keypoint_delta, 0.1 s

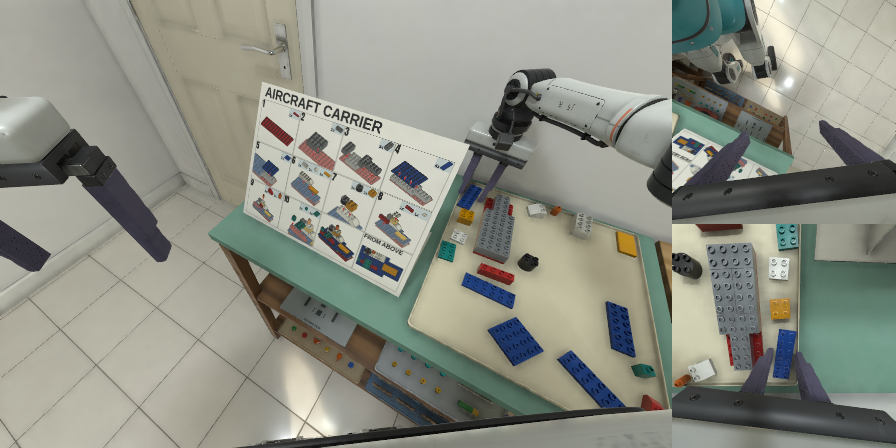R 351 473 499, 0 100 0, -78 0 63, 39. L -274 255 169, 0 100 0, -100 0 -9, 128. Base. Camera 498, 0 77 64, 100 0 0

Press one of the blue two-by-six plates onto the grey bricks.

R500500500480500516520500484 B500500500
